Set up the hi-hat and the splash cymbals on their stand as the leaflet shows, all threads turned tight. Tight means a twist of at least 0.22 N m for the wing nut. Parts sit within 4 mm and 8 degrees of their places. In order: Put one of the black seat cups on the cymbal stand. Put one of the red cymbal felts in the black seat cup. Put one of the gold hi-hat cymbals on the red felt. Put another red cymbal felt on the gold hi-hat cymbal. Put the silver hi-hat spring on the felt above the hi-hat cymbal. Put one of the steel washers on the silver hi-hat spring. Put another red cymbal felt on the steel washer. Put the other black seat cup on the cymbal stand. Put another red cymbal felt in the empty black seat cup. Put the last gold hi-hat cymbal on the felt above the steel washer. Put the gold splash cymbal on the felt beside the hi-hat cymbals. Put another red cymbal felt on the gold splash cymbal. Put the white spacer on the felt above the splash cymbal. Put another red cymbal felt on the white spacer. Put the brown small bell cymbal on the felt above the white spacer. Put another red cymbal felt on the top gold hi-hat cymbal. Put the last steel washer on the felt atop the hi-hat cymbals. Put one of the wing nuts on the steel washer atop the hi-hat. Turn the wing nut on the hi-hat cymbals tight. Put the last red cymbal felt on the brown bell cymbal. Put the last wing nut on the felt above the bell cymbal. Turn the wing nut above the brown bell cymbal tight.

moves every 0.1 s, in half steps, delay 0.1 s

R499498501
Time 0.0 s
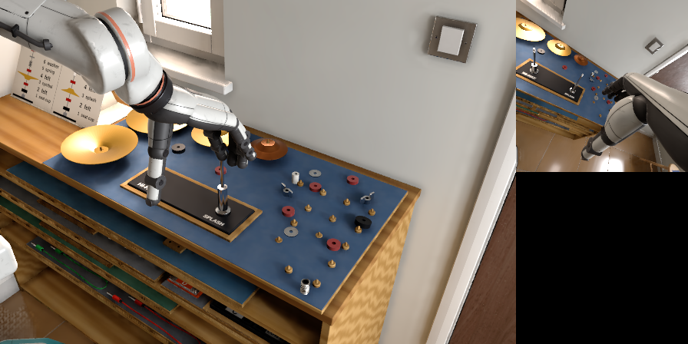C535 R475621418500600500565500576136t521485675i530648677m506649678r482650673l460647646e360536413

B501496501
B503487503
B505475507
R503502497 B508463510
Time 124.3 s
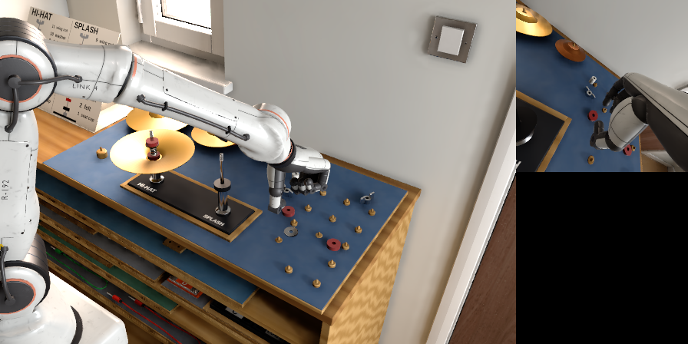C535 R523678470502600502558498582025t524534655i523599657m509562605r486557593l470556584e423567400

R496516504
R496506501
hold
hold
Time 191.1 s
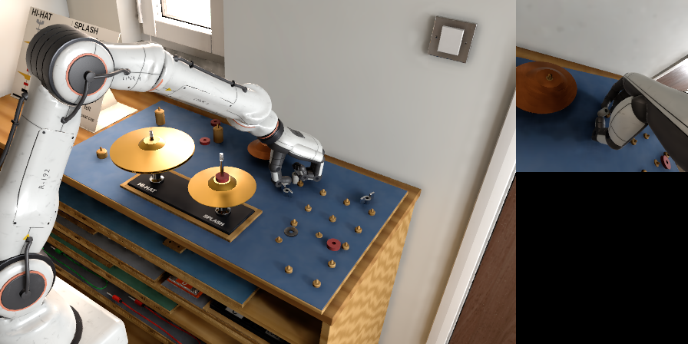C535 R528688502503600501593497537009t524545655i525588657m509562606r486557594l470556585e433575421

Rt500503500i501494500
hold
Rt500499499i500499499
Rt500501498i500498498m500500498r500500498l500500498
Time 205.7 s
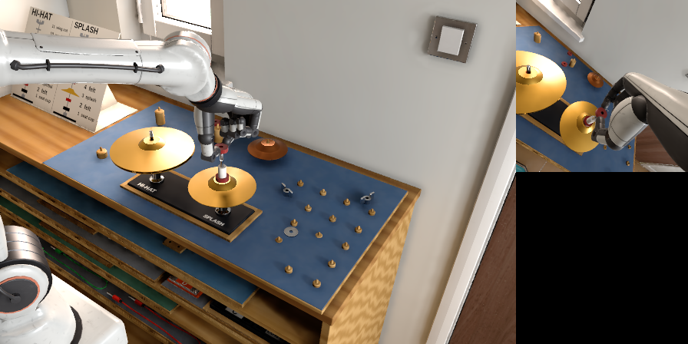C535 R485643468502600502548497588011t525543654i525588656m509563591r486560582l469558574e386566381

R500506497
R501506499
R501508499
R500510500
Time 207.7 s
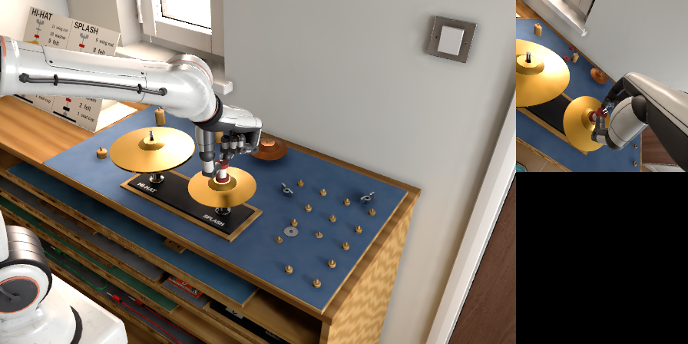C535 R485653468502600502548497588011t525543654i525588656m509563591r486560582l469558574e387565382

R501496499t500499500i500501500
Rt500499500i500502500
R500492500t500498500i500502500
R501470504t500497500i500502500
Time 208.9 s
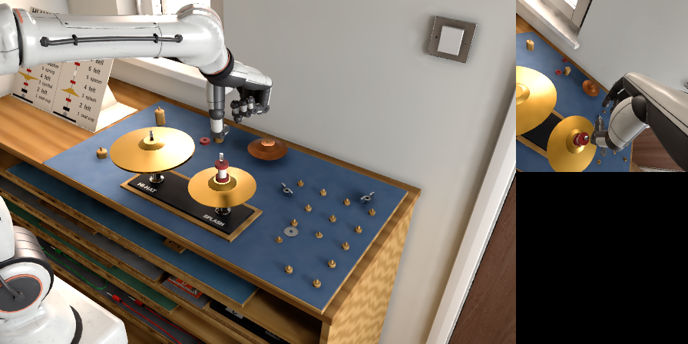C535 R489636479502600502548498588019t525538654i524595656m509562604r486557591l470555580e394564385

Rr500500503
Ri500500501m500500501
Rt500496505i499506508m499501505r500500502
Rt500482518i499522519m498507532r499498519l501498505
Rt500467522i502540520m497539562r497515555l501500537
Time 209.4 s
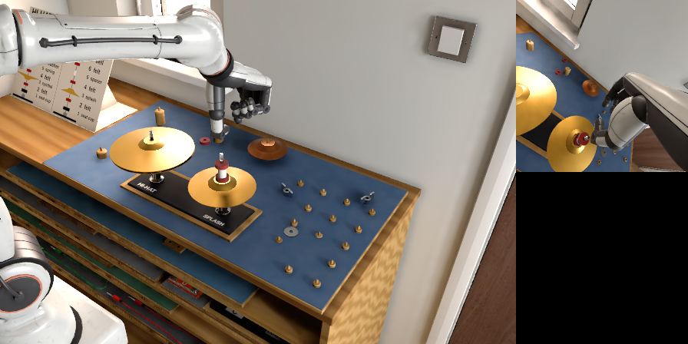C535 R489636479502600502548497588020t525538655i524596659m509562606r486557594l470555583e394564385

Rt499455515i505542511m498571563r495561575l496532566
Rt499465505i503525503m499571540r497585557l487579560
Rt497480499i504508500m500546511r499569524l489585528
Rt498493498i503505499m500524501r501531502l493561497
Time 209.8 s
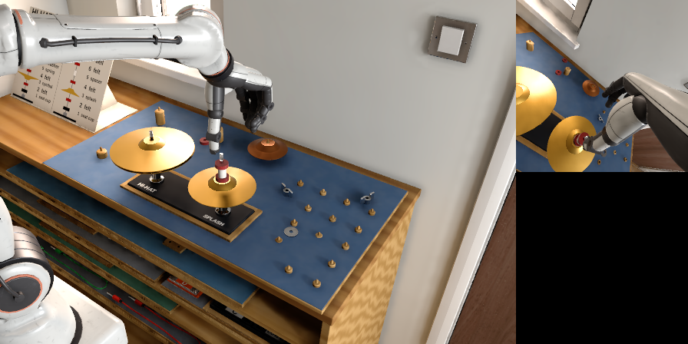C535 R489636479502600502548497588120t524492677i527644678m506625677r482608672l466584650e394564385

Rt498497499m500513500r500516498l501521493
Rr500511499l501510495
Rm500502500r500509499
hold
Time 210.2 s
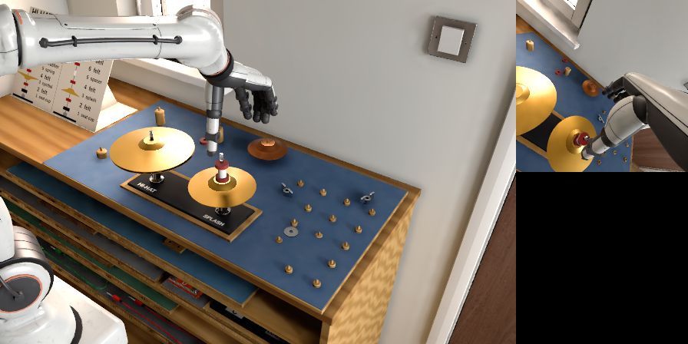C535 R489636479502600502548497588136t521484675i530648677m506649678r482647673l461644648e394564385

hold
R511500526t500503501i500493501m500497500r500498500l500498501
R522506557t500505501i500492501m500495500r500495500l500497502
R530520580t500504501
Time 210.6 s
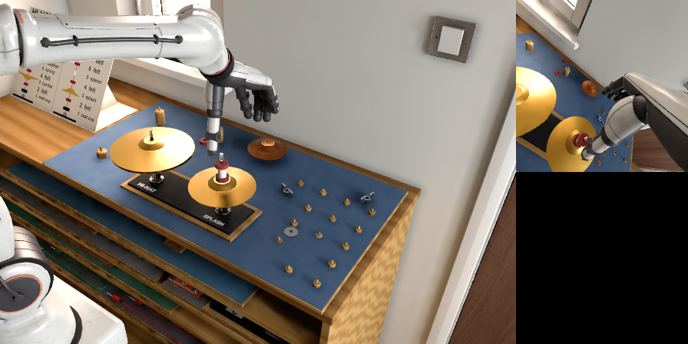C535 R490636481502600502548497588136t521485675i530647677m506648678r482649673l461646646e396564386

R533530588500500500500t500505501m500495500r500496500
R533542591501500501500m500501500r500496500l500497502
R531554587t500506502i500497501m499500500r500496500
R530562580501500499500t500502500i500499500m500498500r500499500
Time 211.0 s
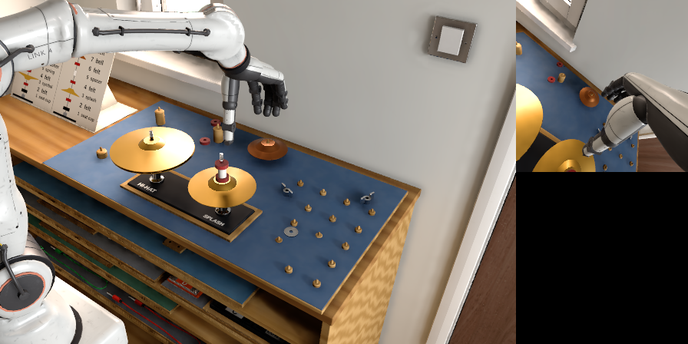C535 R497642500500600501548499588130t521491677i530640678m506643678r482643673l461643648e410565398

R527566577501500499500t500502501i500498501m500499500r500499500
R529570575t500507501i500496501m500498500
R529570572501500499500t500514502i500493501m500497500
R529568564t501517502i500492501m500496500
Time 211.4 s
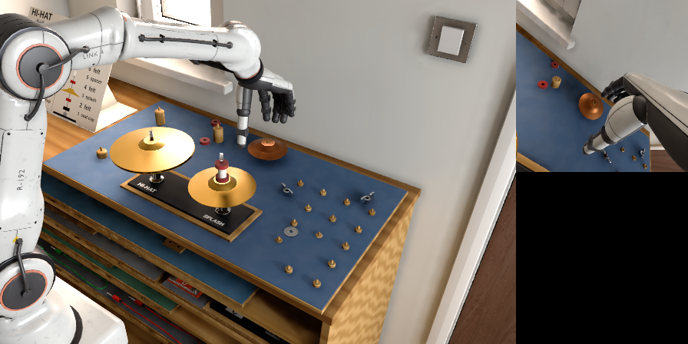C535 R503657517500600500547500588125t521494678i530638679m506642678r483641673l460641649e423569413

R526560555t501514501i500493501m500496500
R518546541i500497500m500497500
R511530526t499482497i500510499m500501500
R507514513i500511498m500502500
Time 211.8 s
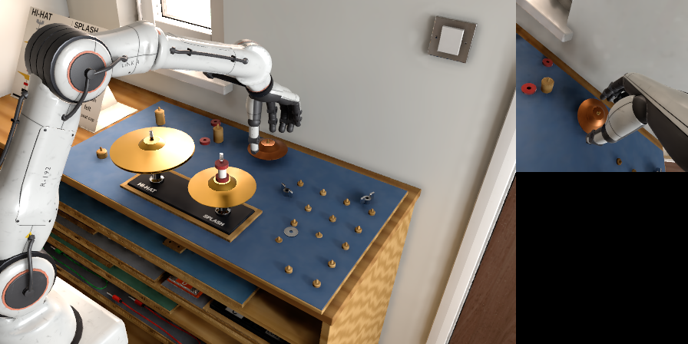C535 R508670529499600499547501588100t522512680i530629680m506638678r483641673l460641649e432576424

R504504504
hold
hold
hold
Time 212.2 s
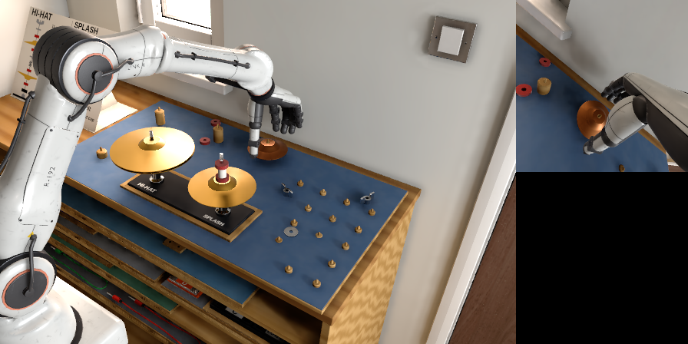C535 R510672532500600500547500588125t521493677i530640678m506640678r483641673l460641649e433578426

hold
R499500499
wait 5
R500496497
hold
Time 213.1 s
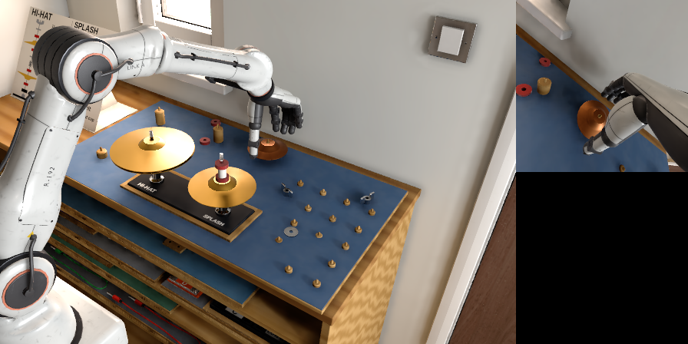C535 R510673532500600500547500588126t521493677i530640678m506640678r483641673l460641649e433578426

hold
R499498499
hold
R499502499
R499518499
R500536497
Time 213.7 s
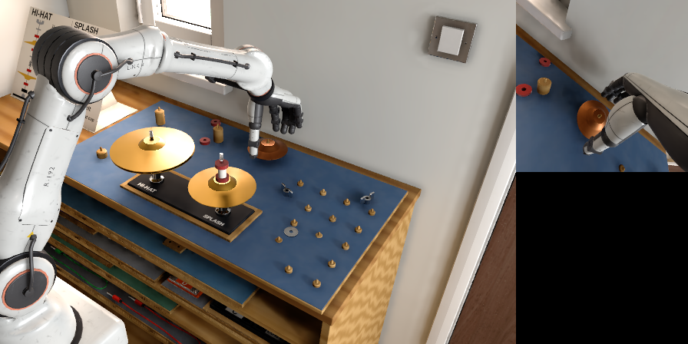C535 R510673531500600500547500588126t521493677i530640678m506640678r483641673l460641649e433578426

R500540497
R501526499
R499512499
R499504499
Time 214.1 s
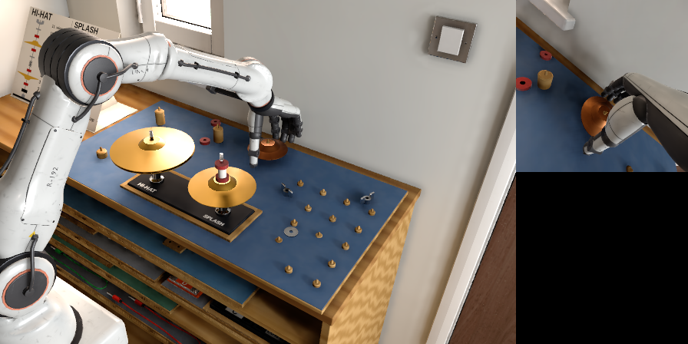C535 R510680531500600500547500588126t521493677i530640678m506640678r483641673l460641649e434579427

hold
hold
Rt500504500i500494500m500495500r500495500l500499501
Rt500509500i500489500m500489500r500489500l500494503
Rt500510500i500488500m500488500r500489500l500492504
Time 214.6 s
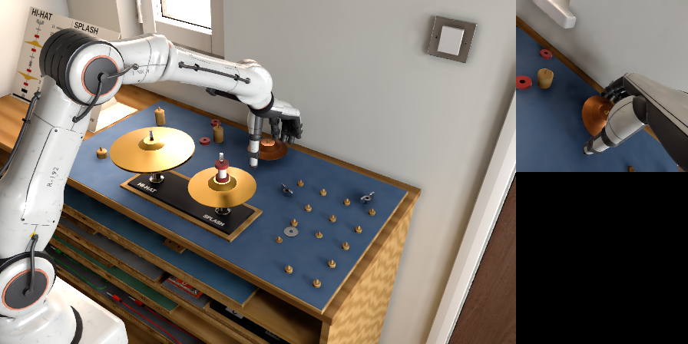C535 R510681531500600500547500588124t521493677i530638678m506639678r483640673l460641649e434579427

Rt500509499i500488500m500488500r500489500l500490504
Rt500509499i500488500m500488500r500488500l501490503
Rt500500499i500502500m500488500r500488500l501491502
Rt500502500i500499500m500501500r500494500l500493501
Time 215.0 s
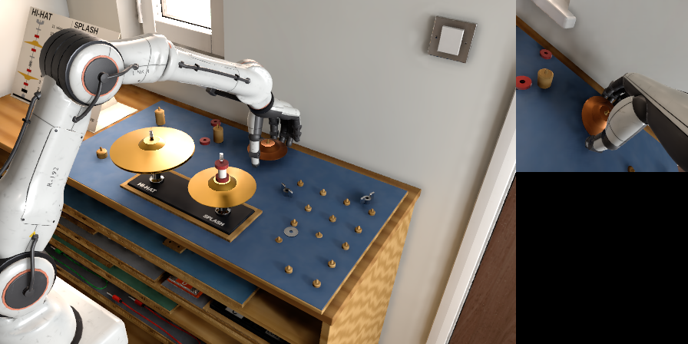C535 R510681531500600500547500588100t521503676i530625678m506624678r483625673l461629654e434579427

Rt500507501i500497500m500503499
Rt500514501i500493500m500502499
Rt501515501i500493500m500497499
R499494499m500496500
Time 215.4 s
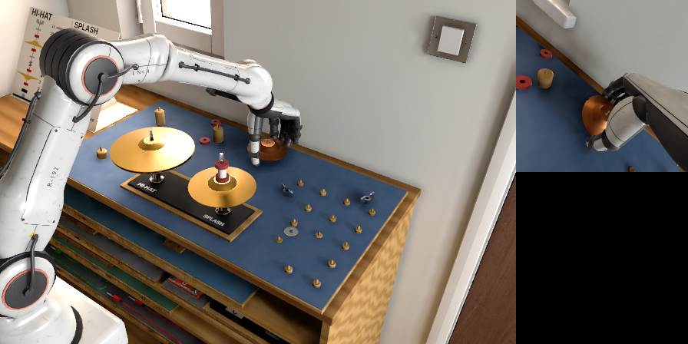C535 R510681531500600500547500588098t521505677i530625678m506624678r483619673l461622655e434579427

R499488499t501512500i500490500m500495500r500499500l500499500
R500478497t501511500i500489500m500496500r500497500l500497500
R500468497m500497500
R492454489
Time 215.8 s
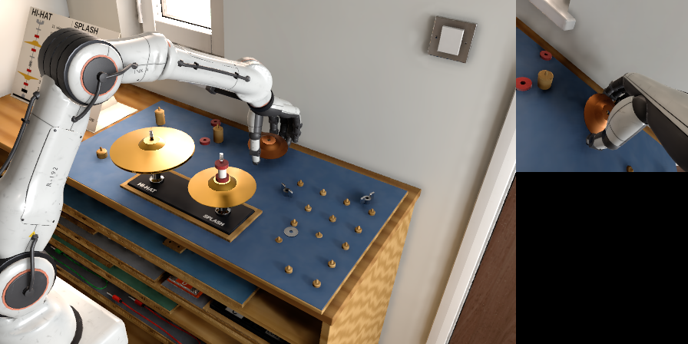C535 R510679531500600500547500588092t521509677i530624678m506620678r483618673l461621655e434579427

R475442471499500501500
R462432453
R457426441497500500500
R454428436
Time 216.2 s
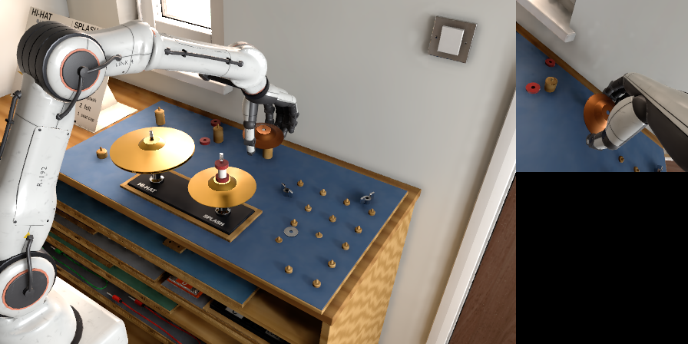C535 R505668526500600500548500588091t521508677i530623677m506618677r483617673l461619655e428573420

R453430432496500501500
R456436426493500501500
R456440420
R457448416494500503500
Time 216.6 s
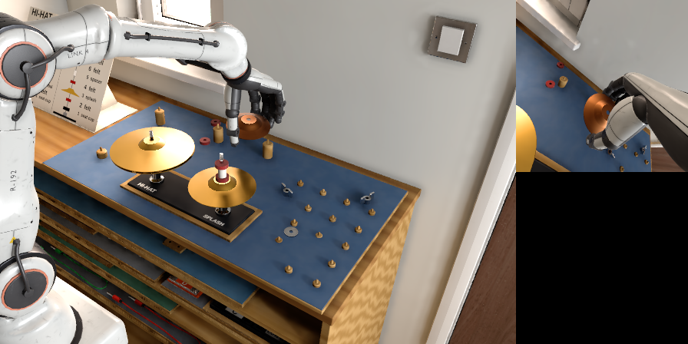C535 R495653511501600498548501588091t521508677i530623677m506618677r483617673l461619655e415566406

R460454410494500503500
R464464406493500501500
R467474401
R472486399
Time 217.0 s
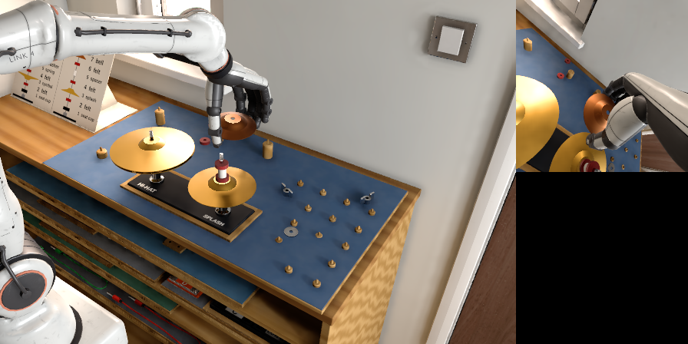C535 R487643492501600496548503588091t521508677i530623677m506618677r483617673l461619655e402564391

R480500405494500503500
R490510424
R496514445
R500510469
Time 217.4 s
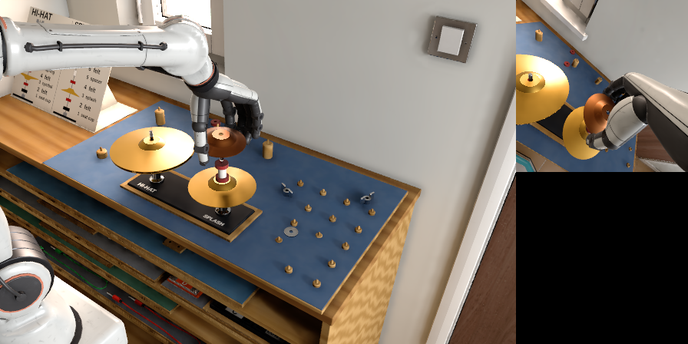C535 R482642472501600495548504588091t521508677i530623677m506618677r483617673l461619655e389565381

R500506483
hold
R500500497497500500500
hold
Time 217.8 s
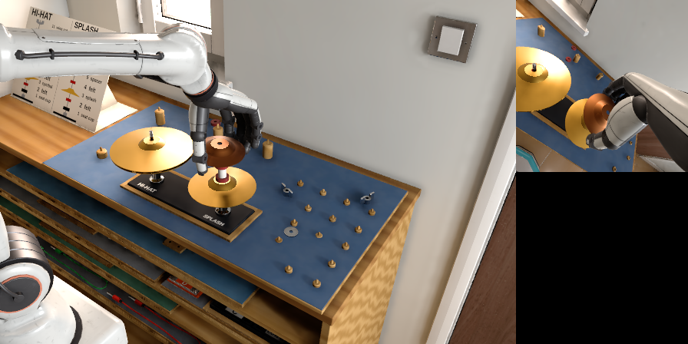C535 R482644468500600494548506588091t521508677i530623677m506618677r483617673l461619655e387565381

hold
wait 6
R500500500
hold
hold
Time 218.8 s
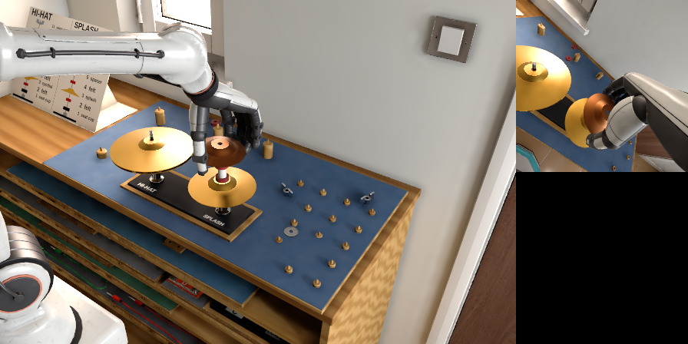C535 R482644468500600493548506587091t521508677i530623677m506618677r483617673l461619655e388565381

hold
R501500499
R503504500497500497500
R503510500
R500510500496498496500t500512500i498491501m501500500
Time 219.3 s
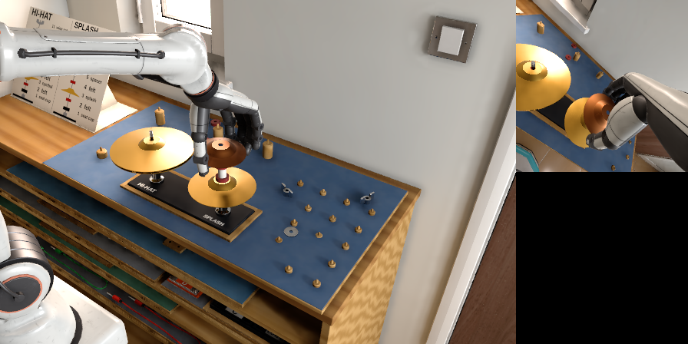C535 R482645468501600492548507587091t521508677i530623677m506618677r483617673l461619655e388565381

R501510499496500496500
R501508499497500497500
R501510499497500497500
R500510500497500497500
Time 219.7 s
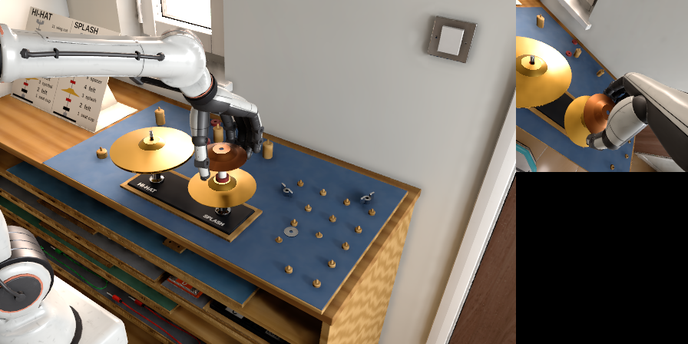C535 R483648468503599489548508587091t521509677i529624678m507618678r483617673l461619655e389565381

R500510500
R501508499499500499500
R500508497
R499508499
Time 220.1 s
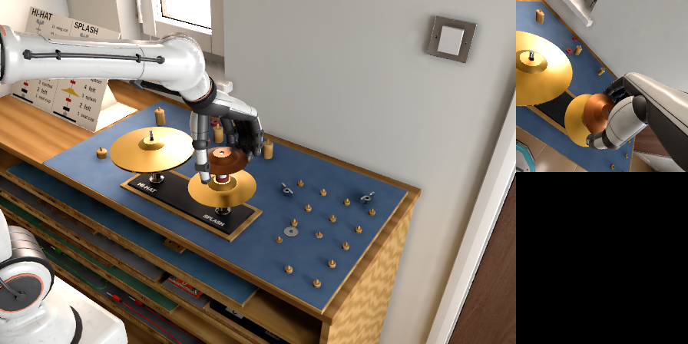C535 R483650468505599487548509587091t521509677i529624678m507618678r483617673l461619655e389565381

R500508500
R500510500
R500510500
R499508499
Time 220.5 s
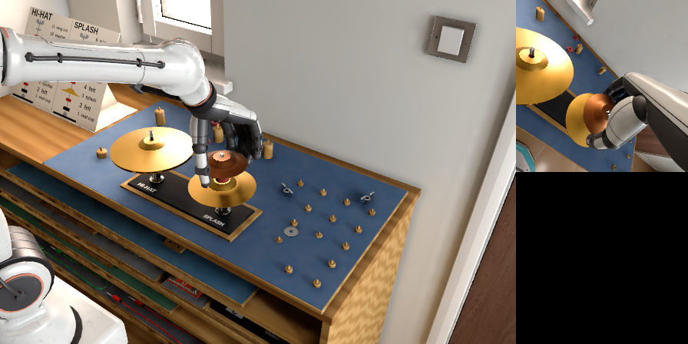C535 R483653468505599487548509587091t521509677i529624678m507618678r483616673l461619655e390565381

R499508499
R500510500
R500510500
R501508499
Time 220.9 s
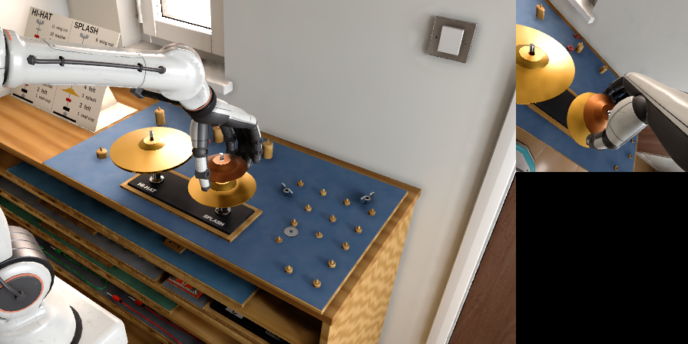C535 R483655468505599487548509587091t521509677i529624678m507618678r483616673l461619655e390565381

hold
R499500499
hold
Rt502512500i500490500m499500500
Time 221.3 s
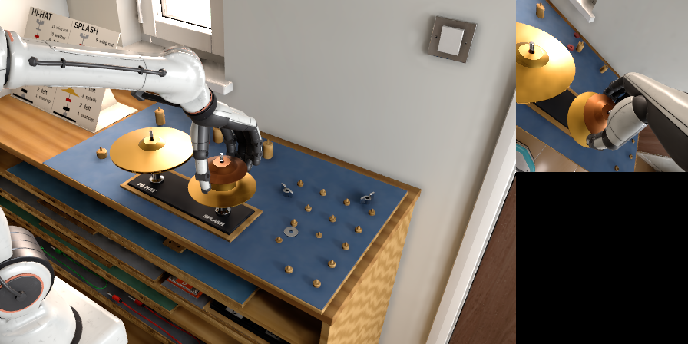C535 R483656468505599487548509587091t521509677i529624678m507618678r483616673l461619655e390565382

Rt501509500i500492500
Rt500503500i500497500m500499500
Rt499500500i500501500m501501500r500501500
Rt500499500i500502500m501502500r500502500l500502500
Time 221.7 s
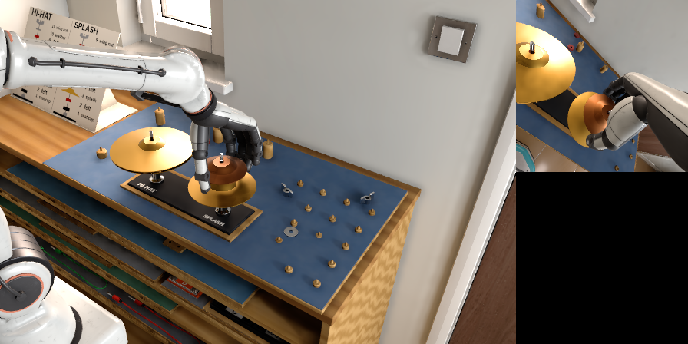C535 R483656468505599487548509587092t521507677i529624678m506618678r483616673l461619655e390565382

Rt500499500i500502500m500503500r500503500l500503500
R501500499t500498500i500502500m500503500r500503500l500503500
Rt500495500i500505500m500507500r500507500l500507500
Rt500488500i500512500m500515500r500517500l500514496
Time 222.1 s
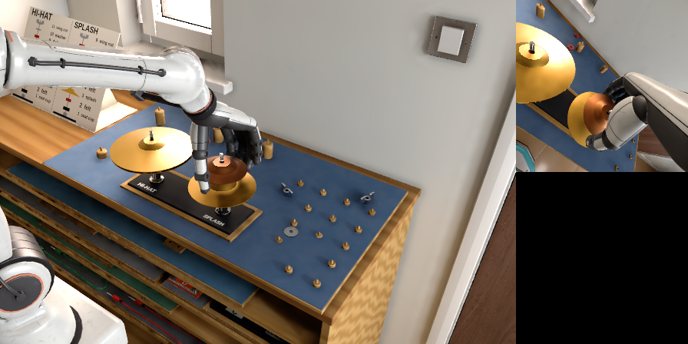C535 R483656468505599487548509587098t521505677i529627678m507622678r483620673l460622655e390565382

Rt500487500i500513500m499517500r500520500l500516495
Rt500492500i500508500
hold
Rt501500500m500502500l500502499
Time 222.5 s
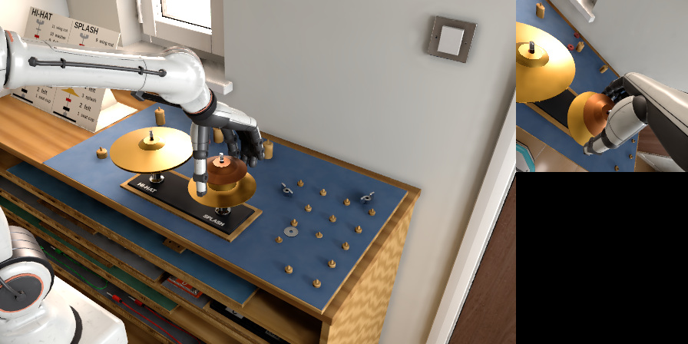C535 R483656468505599487548509587126t521492677i530640678m506639678r482640673l460639650e390565382

R499498499
R499488499
R500474500
R500456500
R499444504
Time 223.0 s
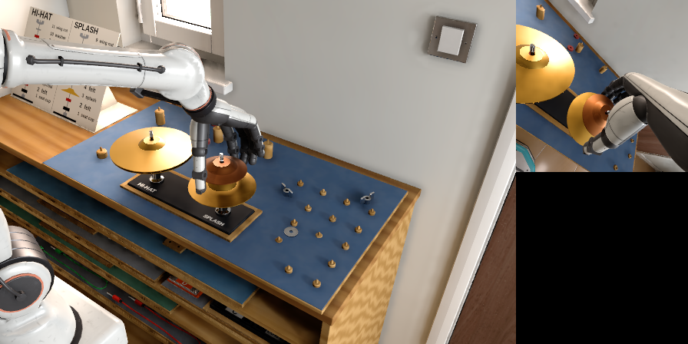C535 R483653468505599487548509587126t522493677i530640678m506640678r482640673l460640649e390565381

R495448524
R491462548
R488472556
R490476549
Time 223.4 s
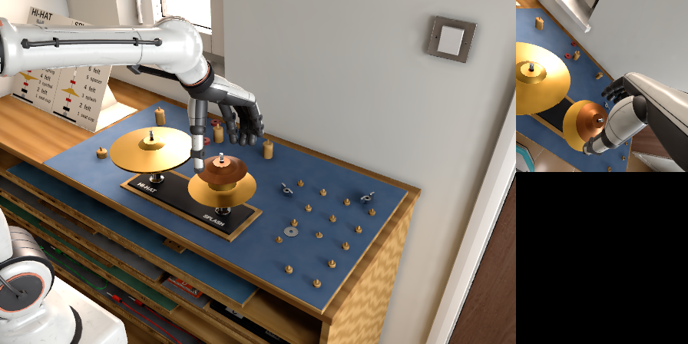C535 R482643473505599487548509587126t522493677i530640678m506640678r482640673l460640649e391565381

R494484528
R497494508
hold
hold
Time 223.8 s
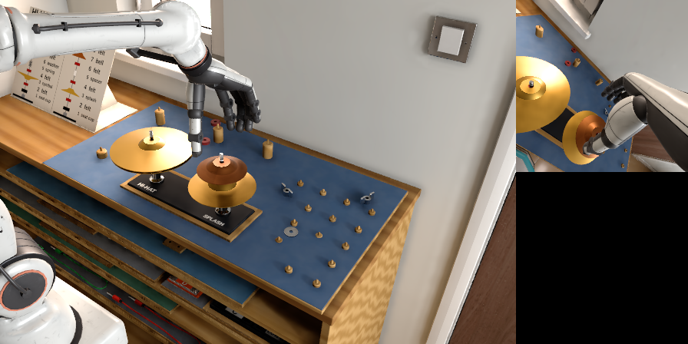C535 R480640480505599487548509587126t522493677i530640678m506640678r482641673l460640649e394564383

hold
Rt500499500i499501500m500491500r500498500
Rt500497500i497504500m500462490r500474498l501489504
Rt500494499i494506499m501431460r501432475l504457504
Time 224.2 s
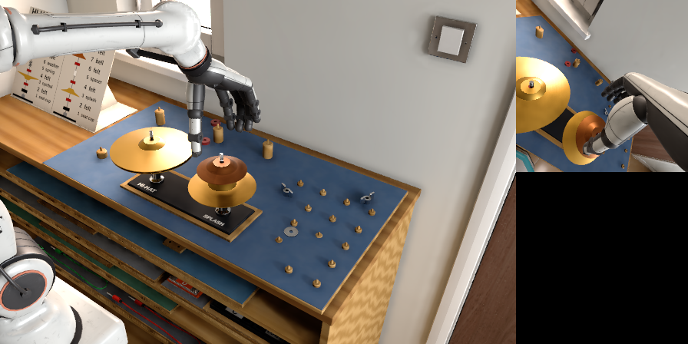C535 R480640480505599487548509587125t522492677i529641678m506635678r482639673l460640649e394564383

Rt500493499i493506499m503435436r503422440l510420477
Ri497504499m501463446r503449430l509429442
Ri497503499m501489467r502483448l505462434
Ri499501500m501498488l500494459
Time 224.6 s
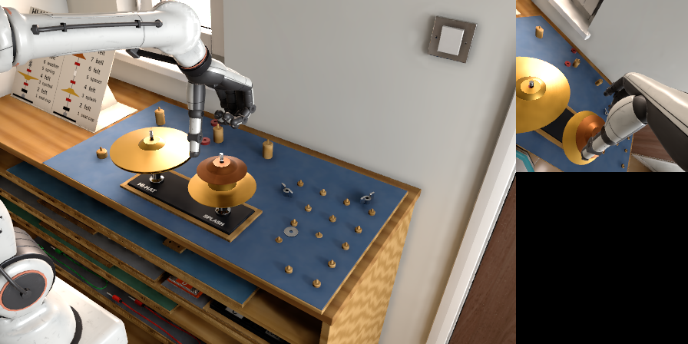C535 R480640480505599487548509587099t522485675i523648676m508563614r485558608l470555612e394564383

Rm500499494l500501488
R501500504t500507502i499497501r500500497l501501495
R500500528501506501500t500513501i499493501m500500499
R498502555501514501500t500516501i499489501
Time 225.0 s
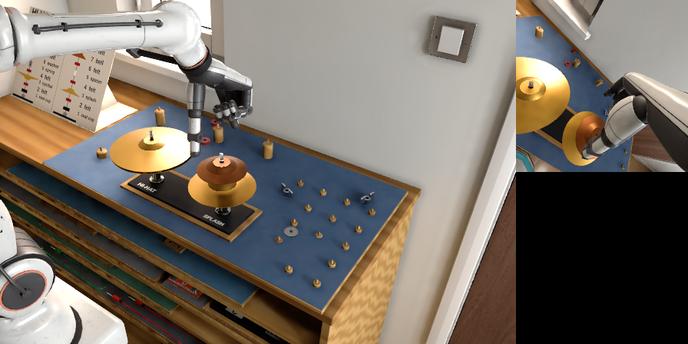C535 R480640481505599487549509587095t521488676i522646677m508561606r485557595l470555586e394564383

R498506575503526500500t500512500i500488501
R499508585504538499500t500510500i500488500
R496510585504544499500t500512500i500489500
R495512586504548499500t500513500i500490500
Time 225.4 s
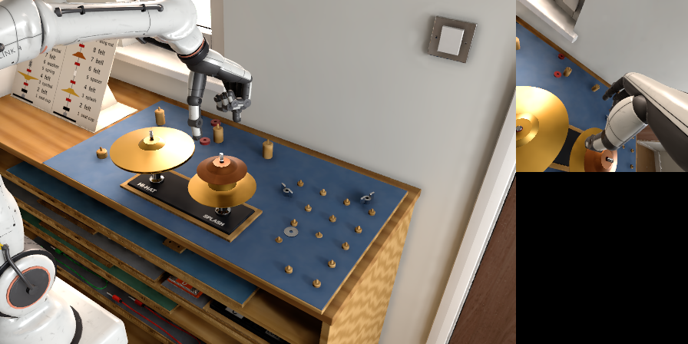C535 R480641498501599488567508573070t522505677i521630678m508562606r486557594l470556584e401564391

R492516583506550497500t500511500i500489500
R491520582507554496500t500509499i500489500
R488522579506554497500t500509494i500489496
R485526576506554497500t500510487i500488487
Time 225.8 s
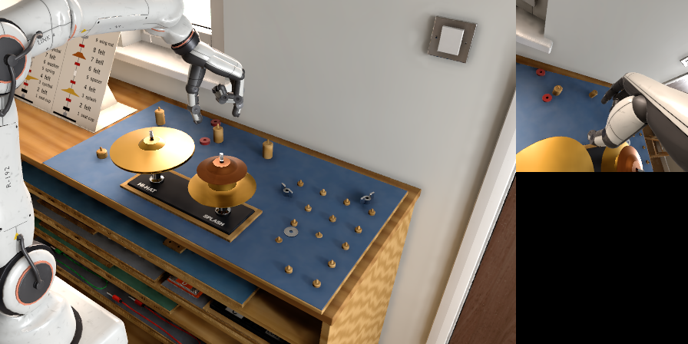C535 R478645516498600492591505542049t522519676i521616678m508562606r486557594l470556584e409566407

R478534572506554497500t500508485i501488480
R469538569504554496500t500503491i502490483
R465542565504556496500t501505490i502491491
R464548563503556494500t502509493i501497497
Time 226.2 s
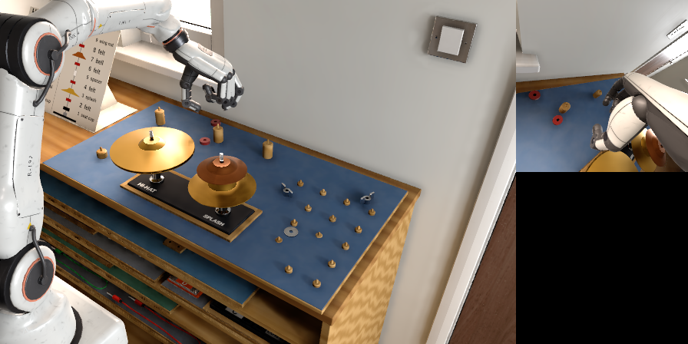C535 R473652532498600496600502501031t522528662i523600658m508562606r486557594l470556584e412573427

R470558558501554496500t501506494i500496499
R475570549503552497500i500498500
R484580538503550497500
R493586524500546497500t500501500
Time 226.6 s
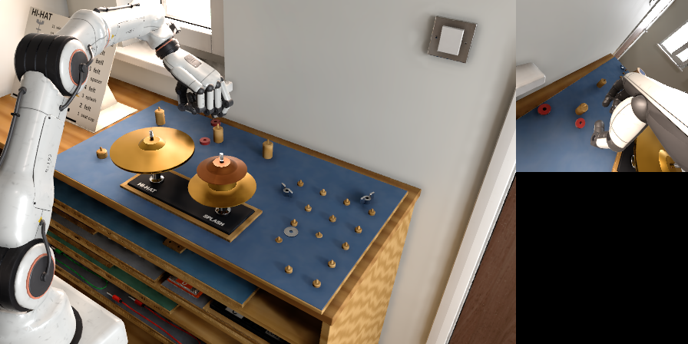C535 R466666545501600499592498461023t523535655i524596657m509562605r486557594l470556584e413588450

R498578513499534499500
R501558504500518500500t501503499i501497499m500500499r500500499l500500499
R501532499501506501500t501502500i500499500m500501500r501500500l500499500
R500514497
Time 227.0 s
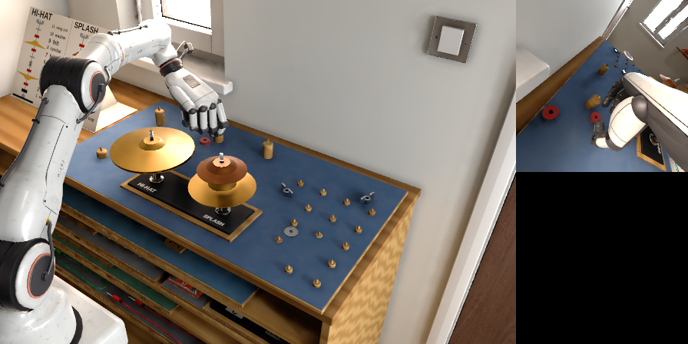C535 R466681548503600498581497442020t524537654i524595656m509562605r486557593l470556584e415604463

R500504497m500500501r500500501l501500501
R500500497
hold
hold
hold
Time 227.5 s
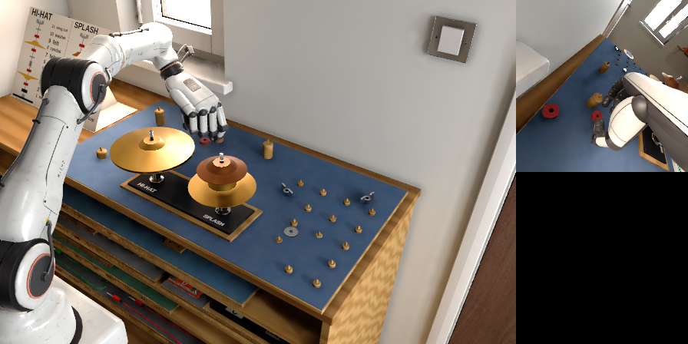C535 R466683548502600498581497442020t524537655i524595657m509562606r486557594l470556585e415604463

hold
hold
hold
R501496496
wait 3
R500508497
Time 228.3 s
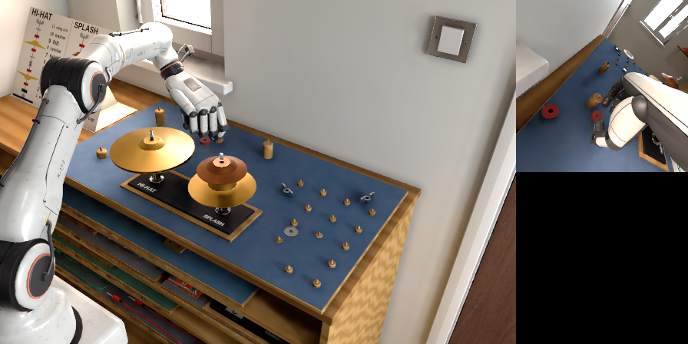C535 R466682548502600498581497442020t524537655i524595657m509562606r486557594l470556585e415604463

R499518499
R499524499
R500524497
R501516496
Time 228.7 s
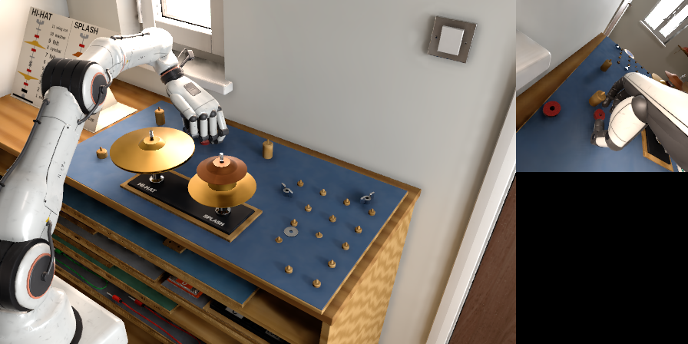C535 R466687548502600498581497442020t524537655i524595657m509562606r486557594l470556585e415605464

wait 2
Rt500503500i500497500
Rt501505500i501495500
R500500497
Ri501495500
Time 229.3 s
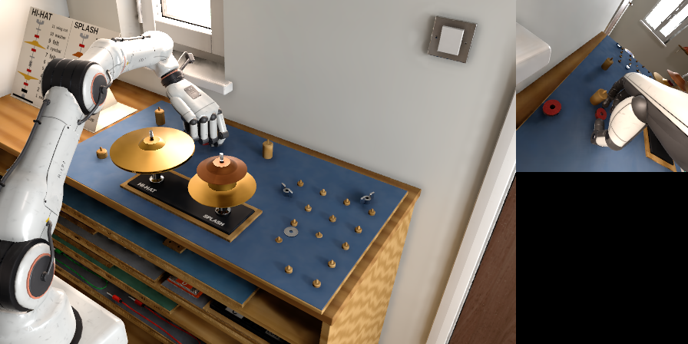C535 R466688547502600498581497442017t524539655i524593657m509561606r486557594l470556585e415605464

Rt500502500i500495500
Ri500495500
Rt499503500i500495500
Rt499500499i500498499m500500499r500500499l500500499
